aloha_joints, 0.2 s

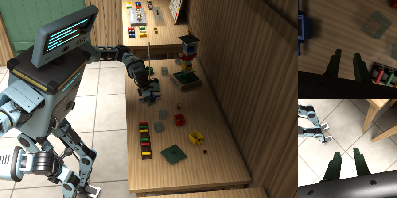R joints 75 98 -55 121 -64 71 -63, 351 -394 975, 5 44 -90, 99 -14 -1, 27. L joints 69 63 -57 119 -122 90 80, 447 341 848, 18 10 -98, 50 -87 0, 27. Torso joints 430. Base. Camera 928 -985 1968, -27 74 -61, 94 33 -1
[1.200, 1.103, -0.990, 2.084, -2.137, 1.562, 1.397, 0.24, 1.316, 1.715, -0.966, 2.117, -1.117, 1.243, -1.094, 0.24, 0.430, 0.000, 0.000, 0.000]

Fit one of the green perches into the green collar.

[1.250, 0.956, -1.001, 2.051, -2.108, 1.670, 1.425, 0.24, 1.317, 1.715, -0.966, 2.117, -1.116, 1.243, -1.095, 0.24, 0.430, 0.000, 0.000, 0.000]
